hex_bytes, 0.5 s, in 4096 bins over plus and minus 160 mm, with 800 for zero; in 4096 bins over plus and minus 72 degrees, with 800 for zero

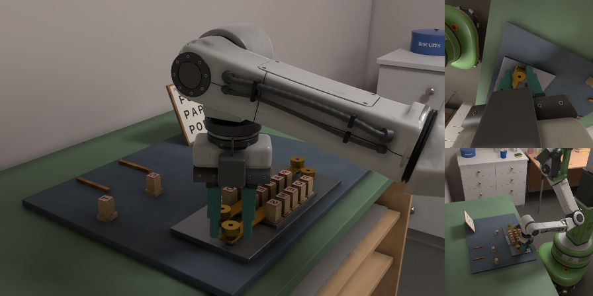R 13 332 571, -1 100 1, -100 -1 4, 32. Base. Camera 385, 0 36 93, 100 0 0

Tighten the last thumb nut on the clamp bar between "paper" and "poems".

8008047FC7FA7FE392A82800800800
